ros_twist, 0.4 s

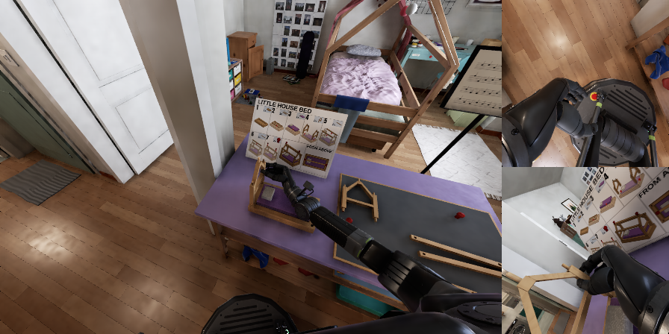R 567 -140 890, 48 88 4, 87 -48 3, 16, tips 16 34 125, 22 60 127, 4 70 125, -12 59 121, -28 72 109. L 69 259 510, -6 -76 -65, -42 -57 71, 60, tips 15 -9 124, 21 -84 126, 4 -84 125, -12 -85 122, -28 -87 109. Base. Head -8 46. Camera 74 -11 1437, 68 -10 -73, -14 -99 0

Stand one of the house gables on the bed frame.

right_twist: {linear: {x: 0.000, y: 0.000, z: -0.010}, angular: {x: 0.00, y: 0.00, z: 0.00}}
right_gripper: {position: 0.001}
right_thumb: {thumb_x: 0.000, thumb_y: 0.000, thumb_z: 0.000}
right_index: {index_x: 0.000, index_y: 0.000, index_z: 0.000}
right_middle: {middle_x: 0.000, middle_y: 0.000, middle_z: 0.000}
right_ring: {ring_x: 0.000, ring_y: 0.000, ring_z: 0.000}
right_little: {little_x: 0.000, little_y: 0.000, little_z: 0.000}
left_twist: {linear: {x: 0.000, y: 0.000, z: 0.000}, angular: {x: 0.00, y: 0.00, z: 0.00}}
left_gripper: {position: 0.060}
left_thumb: {thumb_x: 0.000, thumb_y: 0.000, thumb_z: 0.000}
left_index: {index_x: 0.000, index_y: 0.000, index_z: 0.000}
left_middle: {middle_x: 0.000, middle_y: 0.000, middle_z: 0.000}
left_ring: {ring_x: 0.000, ring_y: 0.000, ring_z: 0.000}
left_little: {little_x: 0.000, little_y: 0.000, little_z: 0.000}
cmd_vel: {linear: {x: 0.000, y: 0.000}, angular: {z: 0.000}}
head: {pan: 0.00, tilt: 0.00}
